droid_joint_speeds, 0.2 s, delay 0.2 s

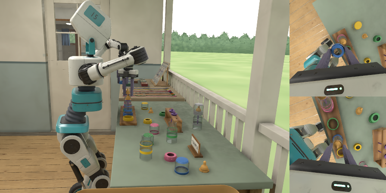R joints 114 26 -92 121 -68 86 38, 312 -58 171, 0 0 -100, 82 -57 0, 42. L joints 139 41 -109 125 127 -82 137, 310 142 223, 0 0 -100, 88 -48 0, 56. Torso joints 328. Base. Camera 24 -1574 493, 25 94 -21, 97 -25 2

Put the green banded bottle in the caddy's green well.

[-0.02, 0.67, 0.00, 0.08, -0.05, 0.25, -0.35, 0.41, -0.06, -0.58, 0.19, -0.34, 0.14, 0.10, 0.23, 0.64, 0.000, 0.000, 0.000, 0.00]
